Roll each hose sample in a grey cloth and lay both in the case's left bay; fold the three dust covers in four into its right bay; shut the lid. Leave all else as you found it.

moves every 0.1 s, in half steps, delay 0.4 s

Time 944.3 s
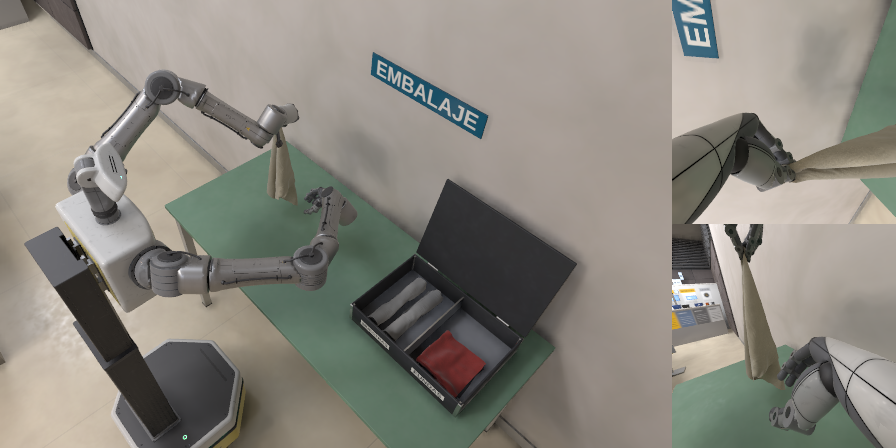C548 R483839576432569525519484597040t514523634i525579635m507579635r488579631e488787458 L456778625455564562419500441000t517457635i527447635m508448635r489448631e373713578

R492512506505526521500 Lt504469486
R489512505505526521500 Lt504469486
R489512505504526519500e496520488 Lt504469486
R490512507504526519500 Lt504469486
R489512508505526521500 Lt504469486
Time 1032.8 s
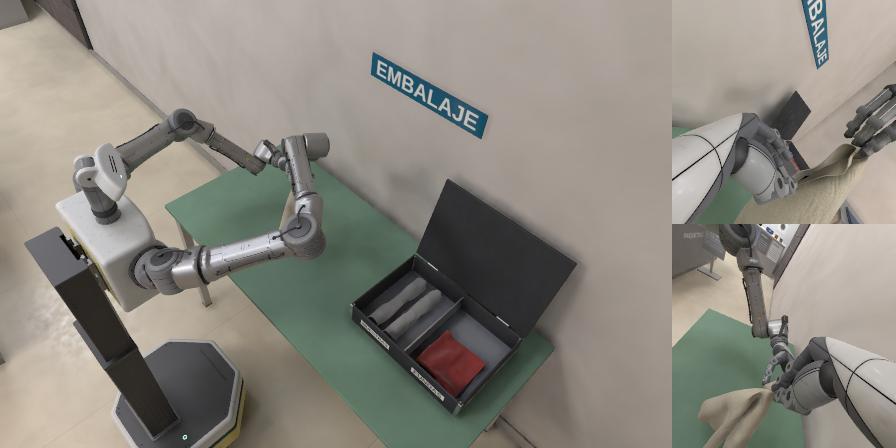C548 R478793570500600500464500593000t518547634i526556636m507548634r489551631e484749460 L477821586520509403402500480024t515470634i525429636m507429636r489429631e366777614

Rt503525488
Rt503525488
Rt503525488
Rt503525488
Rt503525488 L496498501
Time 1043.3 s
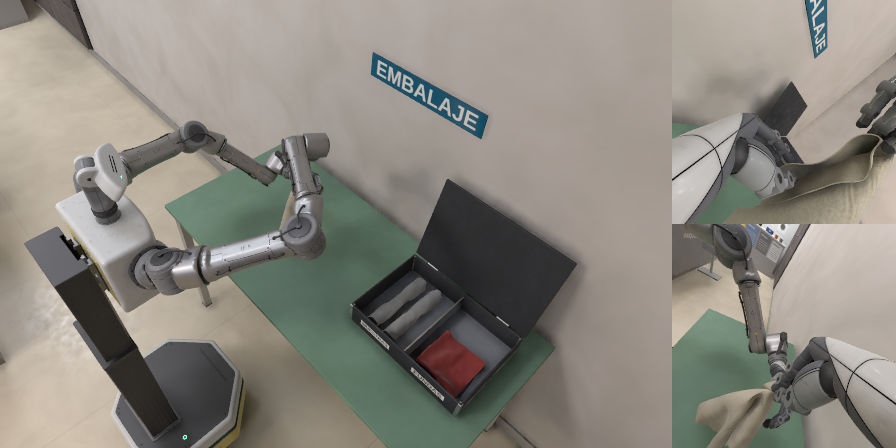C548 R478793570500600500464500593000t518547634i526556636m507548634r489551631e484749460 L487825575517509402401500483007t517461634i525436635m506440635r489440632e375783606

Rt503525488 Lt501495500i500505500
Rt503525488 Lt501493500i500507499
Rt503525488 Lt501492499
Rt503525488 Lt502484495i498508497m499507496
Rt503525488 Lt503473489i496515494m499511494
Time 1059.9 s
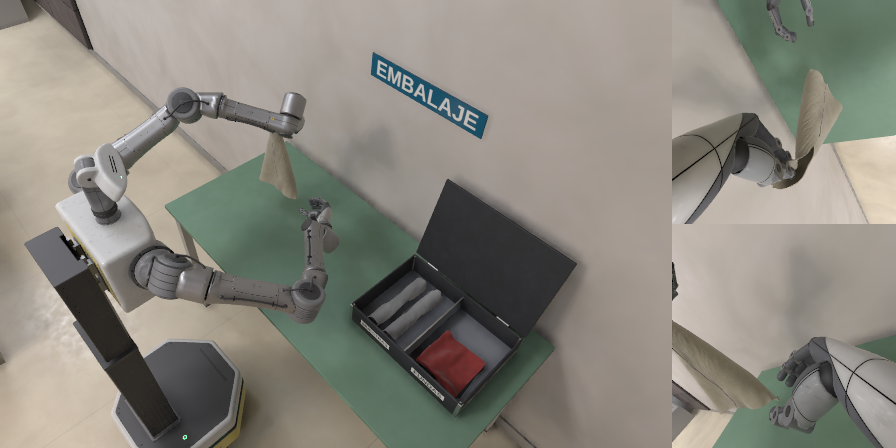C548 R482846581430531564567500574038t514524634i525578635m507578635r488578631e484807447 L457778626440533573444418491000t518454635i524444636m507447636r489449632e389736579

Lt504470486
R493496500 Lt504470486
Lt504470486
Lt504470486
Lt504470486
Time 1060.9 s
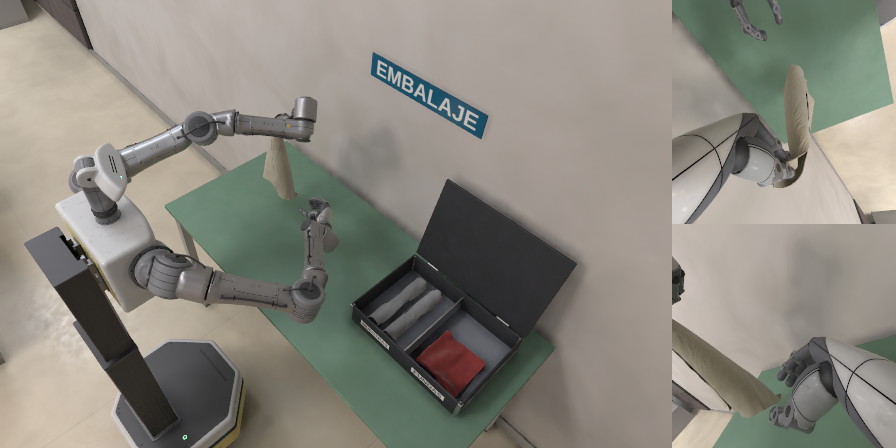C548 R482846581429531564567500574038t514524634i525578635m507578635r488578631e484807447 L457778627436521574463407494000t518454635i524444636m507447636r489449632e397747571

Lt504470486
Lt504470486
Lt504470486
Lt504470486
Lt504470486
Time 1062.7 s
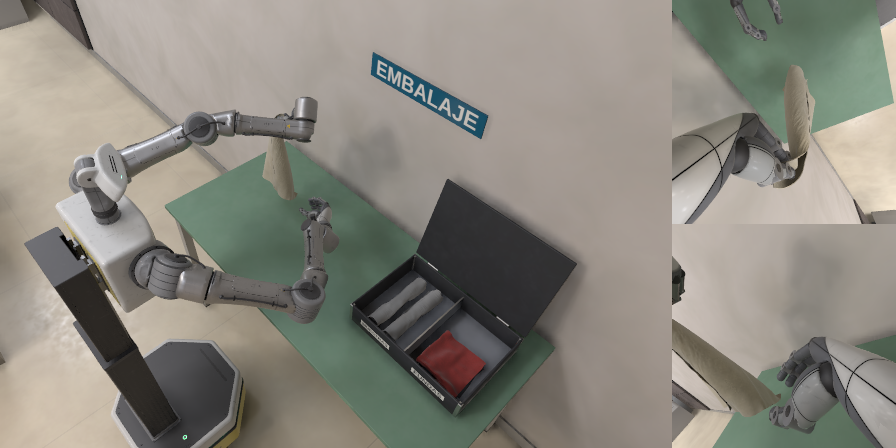C548 R482846581429531564567500574038t514524634i525578635m507578635r488578631e484807447 L457778627436521574463407494000t518454635i524444636m507447636r489449632e397747570

Lt504470486
Lt504470486
L492498499499500498500t504470486
L492498499502500486500t504470486
L492496499505498472500t504470486e463448538
L487494499504496468500t504470486
L490494500505496465500t504470486
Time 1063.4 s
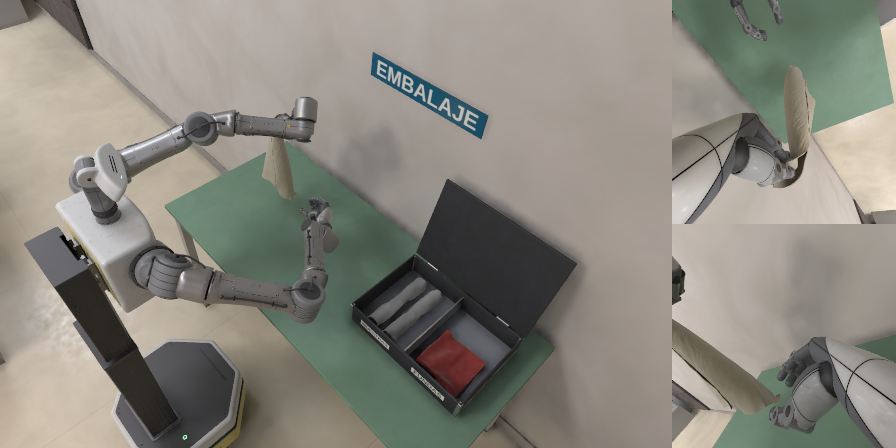C548 R482846581429531564567500574038t514524634i525578635m507578635r488578631e484807447 L457778627436522573463407494000t518454635i524444636m507447636r489449632e397747570

L494494499503496463500t504470486
L494496499503496466500t504469486
L494494499505496465500t504469486
L494494499505496465500t504470486e463472524
L493494500505496465500t504469486
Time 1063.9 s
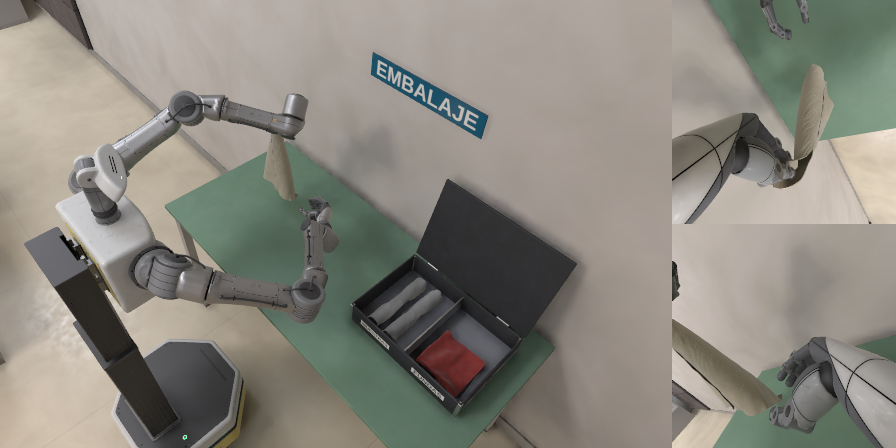C548 R481846581429531564567500574038t514524634i525578635m507578635r488578631e484807447 L457778627442536573438423488000t518454635i524444636m507447636r489449632e384732582

L493494500505496465500t504469486
L493496500503496466500t504469486
L493496500503496466500t504469486
L494496499506496467500t504470486
L494496499506496467500t504470486
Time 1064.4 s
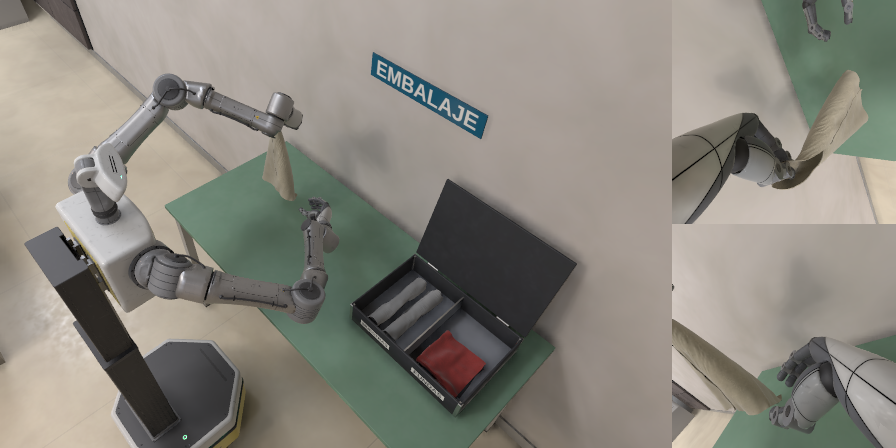C548 R481846581429531564567500574038t514524634i525578635m507578635r488578631e484807447 L457778626453549573417448482000t518454635i524444636m507448636r489449632e373723589

L494496499505496465500t504470486e474496518
L493498500505496465500t504470486
L493498500506496467500t504470486
L494498499506496467500t504470486
L496498501507496465500t504470486
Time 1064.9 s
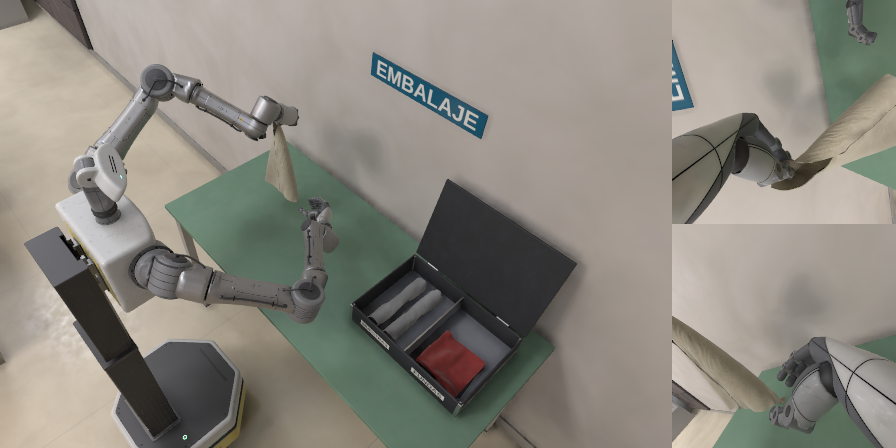C548 R482846581429531564567500574038t514524634i525578635m507578635r488578631e484808447 L457777626468559574405478477000t518454635i524444636m507448636r489449632e363719595

L496500501509498467500t504470486
L496500501510498469500t504470486e493516517
L493500500511496468500t504470486m499509495
L494498499511496468500t504470486
L496500501511498468500t504470486
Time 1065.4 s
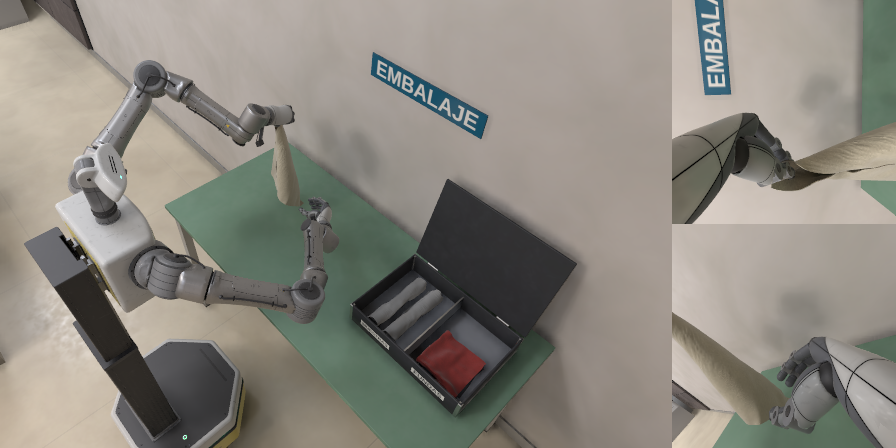C548 R482846581429531564567500574038t514524634i525578635m507578635r488578631e484808447 L458777626485561578404510474000t518454635i524444636m507448636r489449632e357721601

L496502501511498468500t504470486
L496500501511496468500t504470486e511526509
L497500500511496468500t504470486
L496500498512498469500t504470486
L496502498511496470500t504470486
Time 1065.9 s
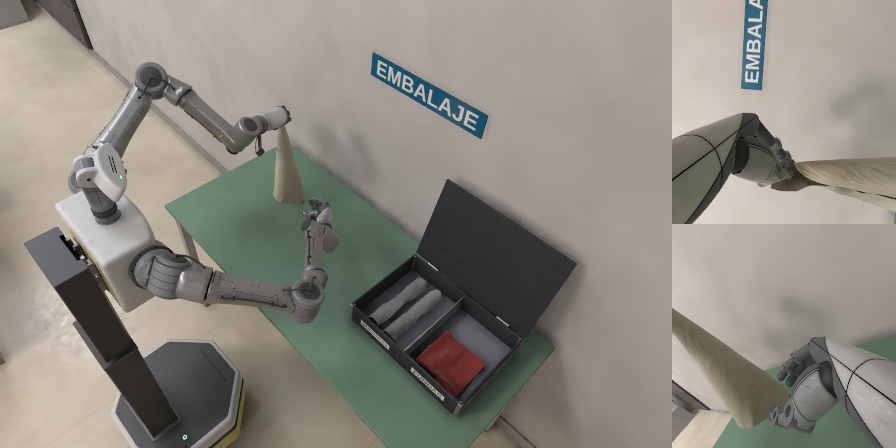C548 R482846581429531564567500574038t514524634i525578635m507578635r488578631e484808447 L458777626502555584413542474000t518454635i524444636m507449636r489449632e355727606

L497500500510496469500t504470485
L498500501511496468500t504470485e522534504
L497502502511496468500t504470485
L497502500511498468500t504470486
L497502500511498468500t504469486
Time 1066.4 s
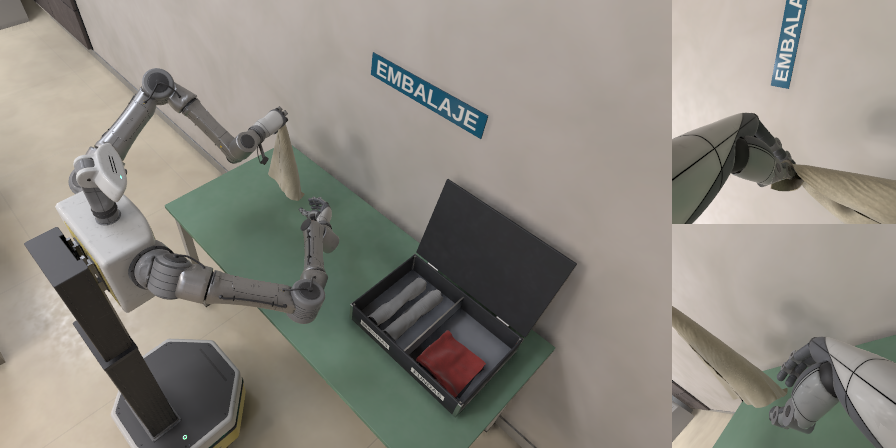C548 R482846581429531564567500574038t514524634i525578635m507578635r488578631e484807447 L458777626514544589430568477000t518454635i524444636m507449635r489449632e358734608

L497500500511496468500t504469486e530542498
L497502500511496468500t504470486
L498502501513496466500t504470486
L498502501513496466500t504470486e530540491
L498500501511496468500t504470486
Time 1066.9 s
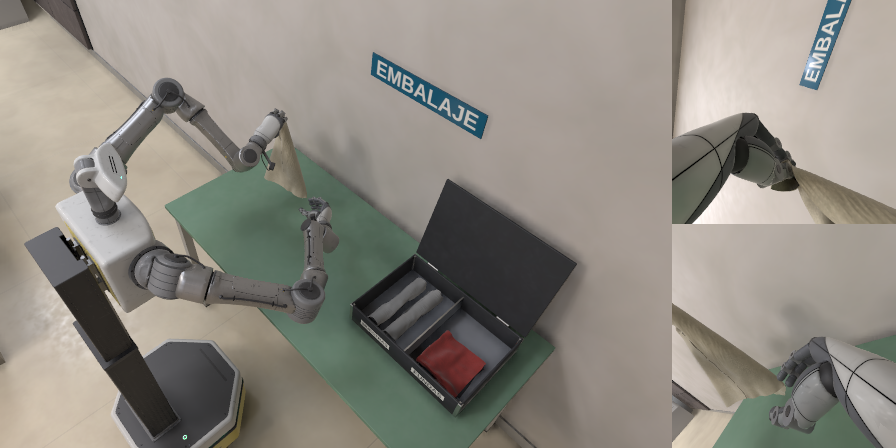C548 R482846581430531564567500574038t514524634i525578635m507578635r488578631e484807447 L459777626523529593455588484000t518454635i524444636m507450635r489449632e364744609

L497500500511496470500t504470486
L497502500506498481500t504470486
Lt504470486
L494498499502500499500t504470486
L494496499502500499500t504470486
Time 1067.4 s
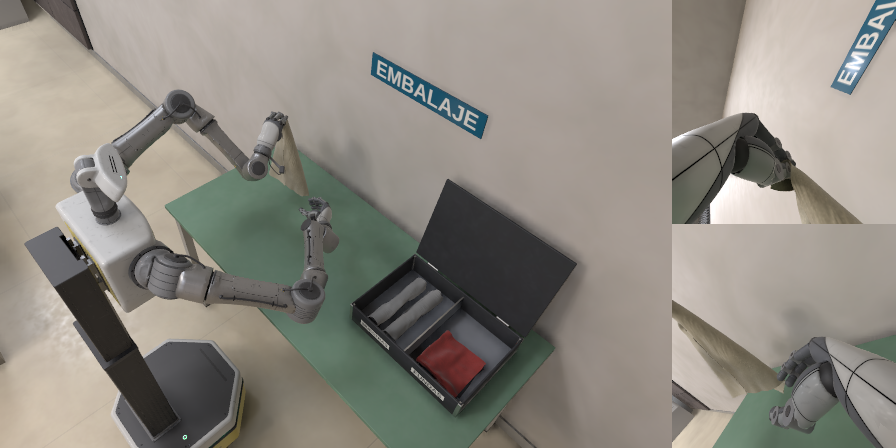C548 R482846581429531564567500574038t514524634i525578635m507578635r488578631e484807447 L459777627526511596484598493000t518454635i524444636m507450635r489449632e371754607

Lt504470486
Lt504470486
Lt504470486
Lt504470486
Lt504470486
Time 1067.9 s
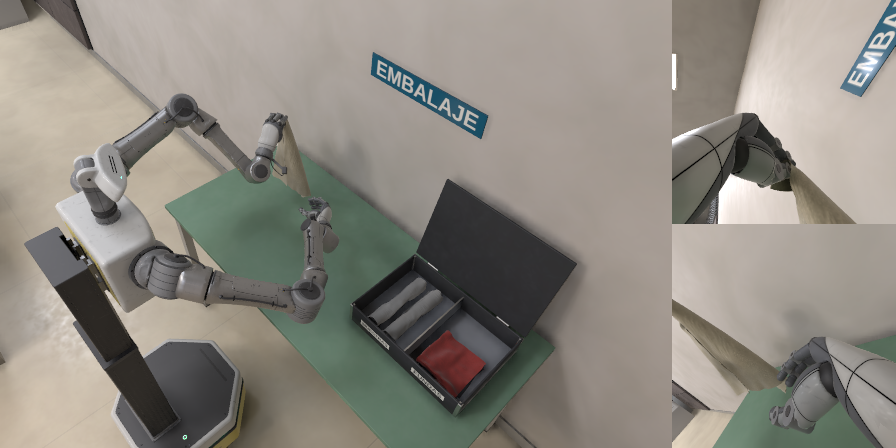C548 R481846581429531564567500574038t514524634i525578635m507578635r488578631e484807447 L459777627526509596488599494000t518454635i524444636m507450635r489449632e372756607

Lt504470486
Lt504470486
Lt504470486
Lt504470486
Lt504470486
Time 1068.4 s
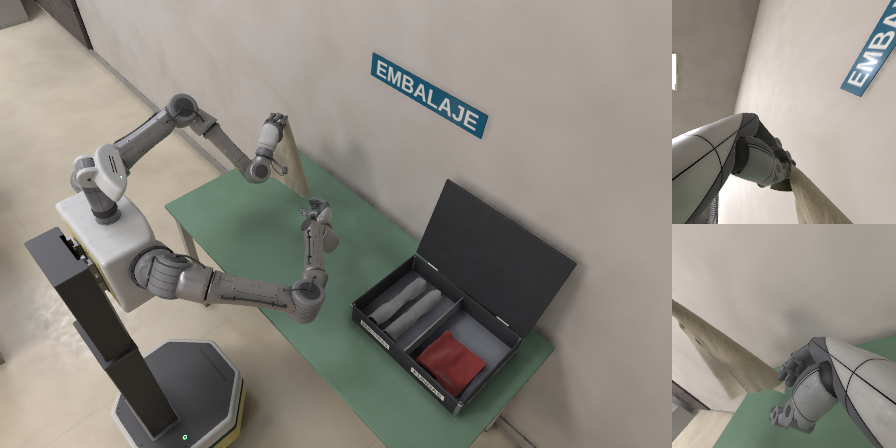C548 R482846581429531564567500574038t514524634i525578635m507578635r488578631e484807447 L459777627526509596487599494000t518454635i524444636m507450635r489449632e372756607

Lt504470486
Lt504470486
Lt504470486
Lt504470486
Lt504470486
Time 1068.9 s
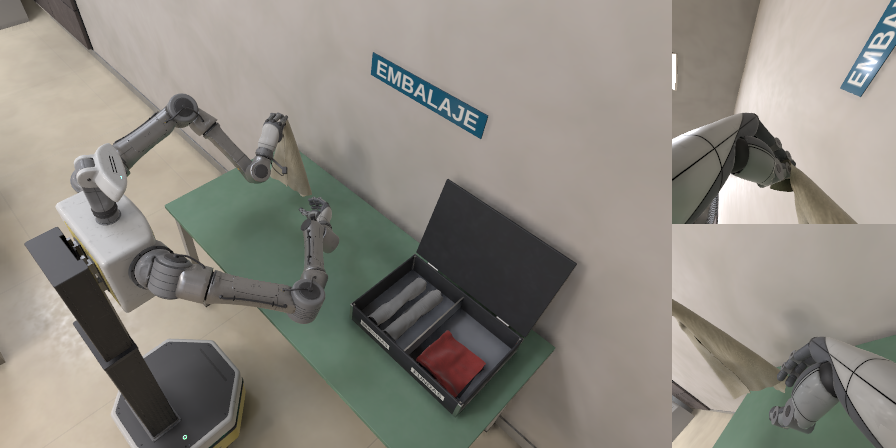C548 R482846581429531564567500574038t514524634i525578635m507578635r488578631e484807447 L459777627526509596487599494000t518454635i524444636m507450635r489449632e372756607

Lt504470486
Lt504470486
Lt504470486
Lt504470486
Lt504470486
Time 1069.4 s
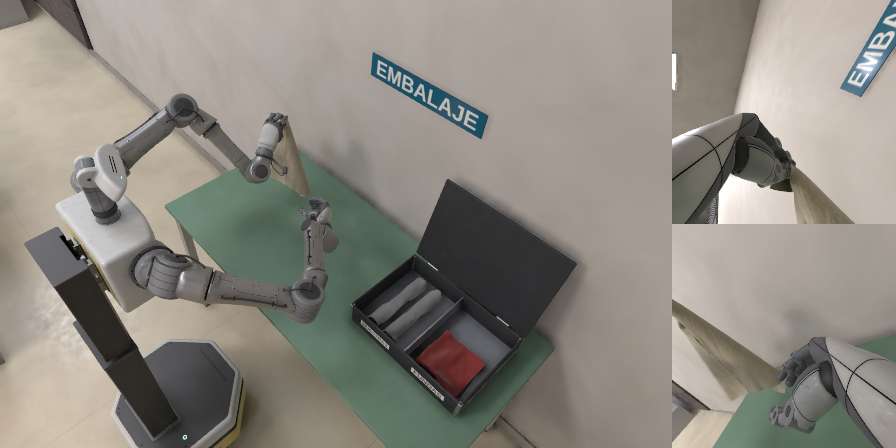C548 R482846581429531564567500574038t514524634i525578635m507578635r488578631e484807447 L459777627526509596487599494000t518454635i524444636m507450635r489449632e372756607

Lt504470486
Lt504470486
Lt504470486
Lt504470486
Lt504470486
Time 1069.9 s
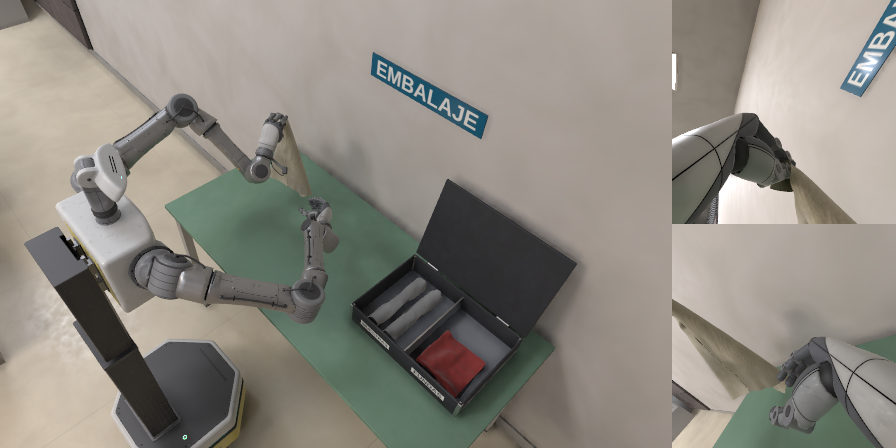C548 R482846581429531564567500574038t514524634i525578635m507578635r488578631e484807447 L459777627526509596487599494000t518454635i524444636m507450635r489449632e372756607

Lt504470486
Lt504470486
Lt504470486
Lt504470486
Lt504470486
Lt504470486
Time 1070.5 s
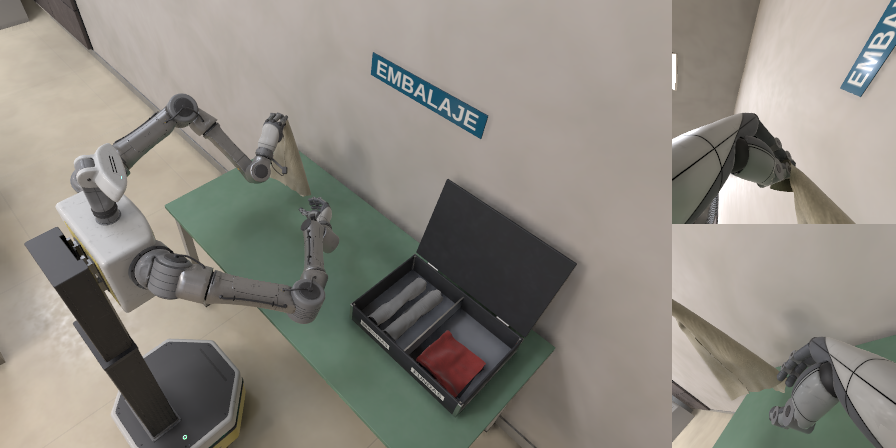C548 R482846581429531564567500574038t514524634i525578635m507578635r488578631e484807447 L459777627526509596487599494000t518454635i524444636m507451635r489449632e372756607

Lt504470486
Lt504470486
Lt504470486
Lt504470486
Lt504470486
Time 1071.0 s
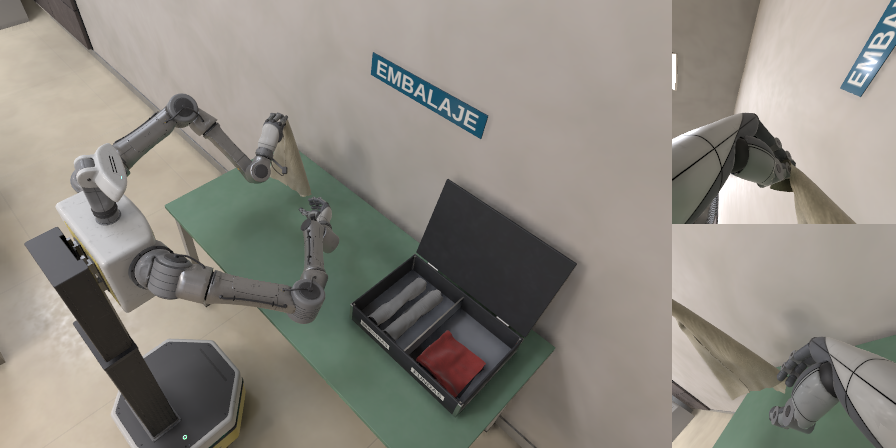C548 R482846581429531564567500574038t514524634i525578635m507578635r488578631e484807447 L459777627526509596487599494000t518454635i524444636m507451635r489449632e372756607

Lt504470486
Lt504470486
Lt504470486
Lt504470486
Lt504470486
Lt504470486
Lt504470486
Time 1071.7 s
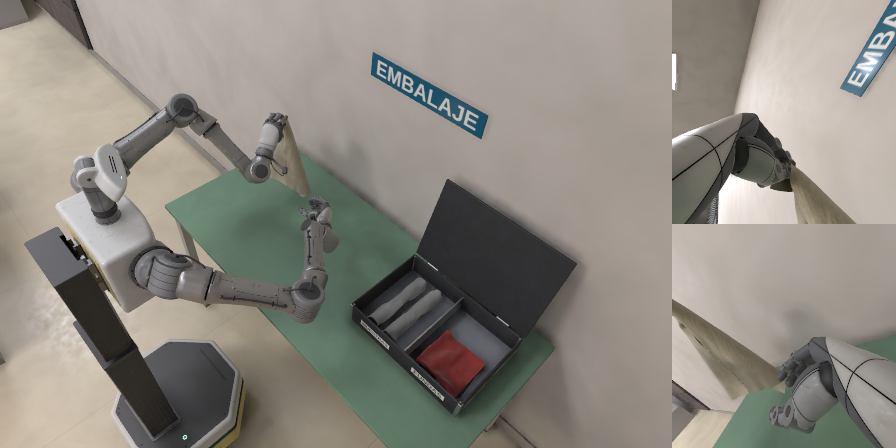C548 R482846581429531564567500574038t514524634i525578635m507578635r488578631e484807447 L459777627526509596487599494000t518454635i524444636m507451635r489449632e372756607

Lt504470486
Lt504470486
Lt504470486
Lt504470486
Lt504470486
Lt504470486
Lt504470486
Lt504470486
Lt504470486
Lt504470486
Lt504470486
Lt504470486
Lt504470486
Lt504470486
Lt504470486
Lt504470486
Lt504470486
Lt504470486
Lt504470486
Lt504470486
Lt504470486
Lt504470486
Lt504470486
Lt504470486
Lt504470486
Lt504470486
Lt504470486
Lt504470486
Lt504470486
Lt504470486
Lt504470486
Lt504470486
Lt504470486
Lt504470486
Lt504470486
Lt504470486
Lt504470486
Lt504470486
Lt504470486
Lt504470486
Lt504470486
Lt504470486
Lt504470486
Lt504470486
Lt504470486
Lt504470486
Lt504470486
Lt504470486
Lt504470486
Lt504470486
Lt504470486
Lt504470486
Lt504470486
R496496505t501503500i500499500m500499500r500498500 Lt504470486
R493496525501494502500t501506500i500496500m500496500r500495500 Lt504470486
R490498544502490503500t501506500 Lt504470486
R488500552503488505500i500496500m500496500r500495500 Lt504470486
R488498555505488504500t500502500i500496500m500496500e473546573 Lt504470486
R488498555505490504500t500506499m500499500 Lt504470486
R489496554502490503500t500501500i500500501 Lt504470486
R488498552502490503500t500502499i500499500m500499500 Lt504470486
R489498554502488503500t500509498i499494499m500496500 Lt504470486
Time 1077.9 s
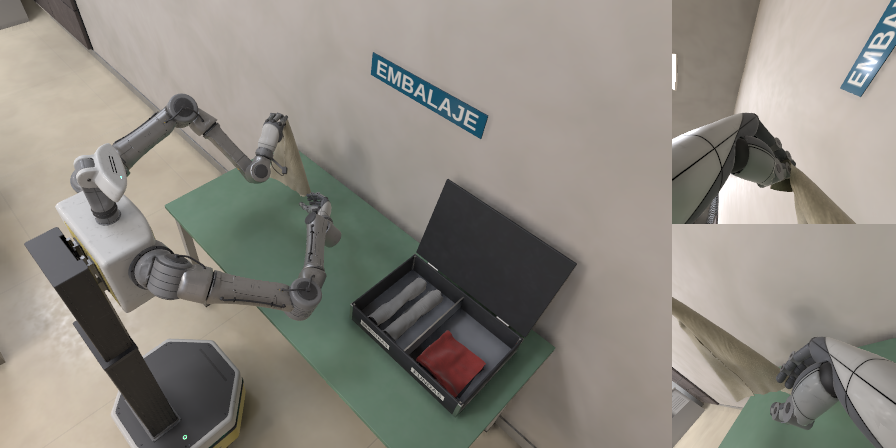C548 R480846591424527558561500579028t515530634i525573635m507573635r489573631e479819459 L459777627526509596487599494000t518454635i524444636m507451635r489449632e372756607

R489498554502488503500t500498500i500499499m500498500 Lt504470486
R487498551502490503500i500501500 Lt504470486
R490498531 Lt504470486
Lt504470486
R497496495500500500500 Lt504470486
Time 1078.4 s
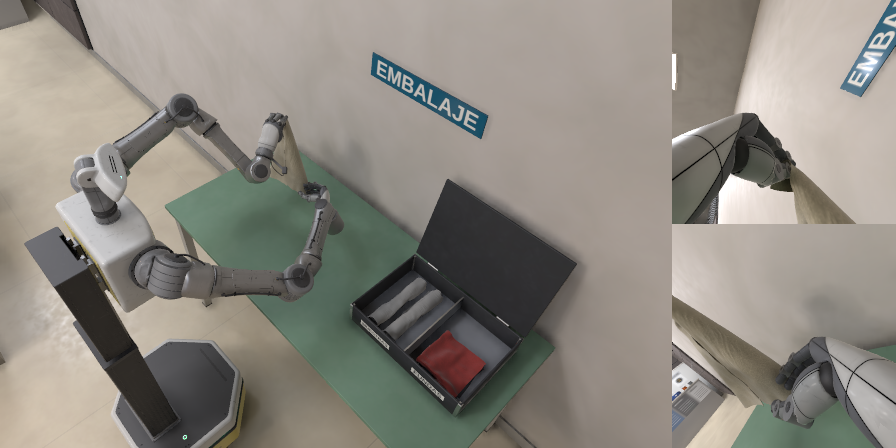C548 R477846606416523550551500586017t516536633i525568635m507570635r489571631e471822481 L459777627526509596487599494000t518454635i524444636m507451635r489449632e372756607

R498496494 Lt504470486
Lt504470486
Lt504470486
Lt504470486
Lt504470486
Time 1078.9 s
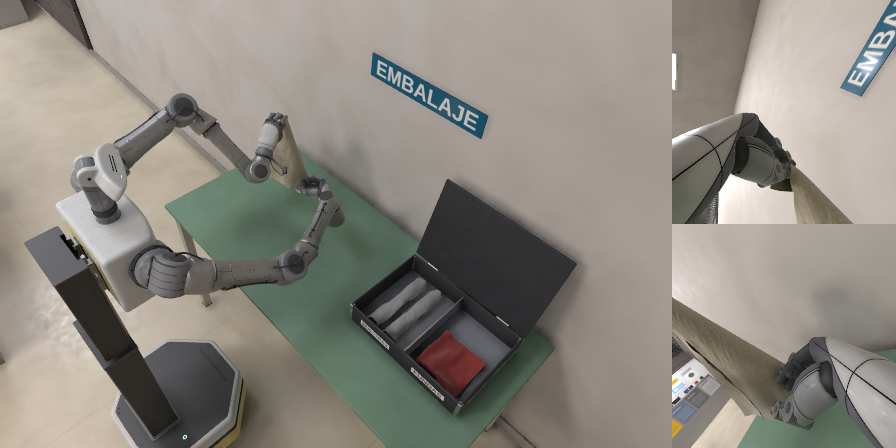C548 R476846611414521547548500588024t515531634i525571635m507570635r489571631e468822487 L459777627526509596487599494000t518454635i524444636m507451635r489449632e372756607

Lt504470486
Lt504470486
Lt504470486
Lt504470486
Lt504470486
